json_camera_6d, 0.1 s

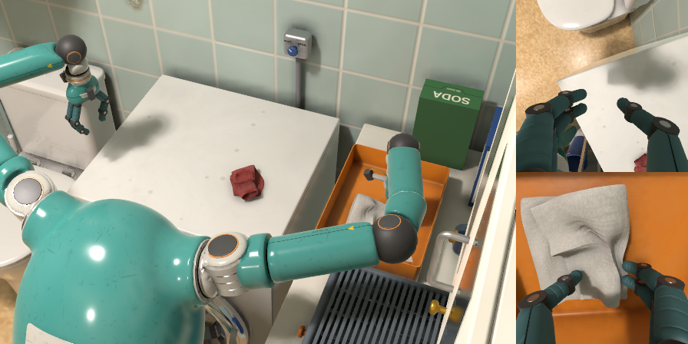R 338 103 1676, 5 66 75, 37 -70 60, 56, tips 0 -37 145, 12 37 146, -12 36 146. L -438 -132 1765, 3 68 73, 70 -54 47, 43, tips 0 30 146, 12 -30 146, -12 -29 147. Base. Camera 2181, -3 -69 -72
{"right": {"position": [0.338, 0.103, 1.676], "rotation": [-0.927, -0.251, 0.280, 0.373, -0.705, 0.603], "gripper": 0.056, "thumb": [0.000, -0.037, 0.145], "index": [0.012, 0.037, 0.146], "middle": [-0.012, 0.036, 0.146]}, "left": {"position": [-0.438, -0.132, 1.765], "rotation": [-0.716, -0.495, 0.492, 0.698, -0.540, 0.471], "gripper": 0.043, "thumb": [0.000, 0.030, 0.146], "index": [0.012, -0.030, 0.146], "middle": [-0.012, -0.029, 0.147]}, "base": [0.000, 0.000, 0.000]}

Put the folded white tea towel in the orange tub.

{"right": {"position": [0.345, 0.100, 1.676], "rotation": [-0.927, -0.253, 0.279, 0.372, -0.728, 0.576], "gripper": 0.047, "thumb": [0.000, -0.032, 0.145], "index": [0.012, 0.032, 0.146], "middle": [-0.012, 0.031, 0.146]}, "left": {"position": [-0.438, -0.132, 1.766], "rotation": [-0.716, -0.495, 0.492, 0.697, -0.540, 0.471], "gripper": 0.043, "thumb": [0.000, 0.031, 0.146], "index": [0.012, -0.030, 0.146], "middle": [-0.012, -0.030, 0.147]}, "base": [0.000, 0.000, 0.000]}
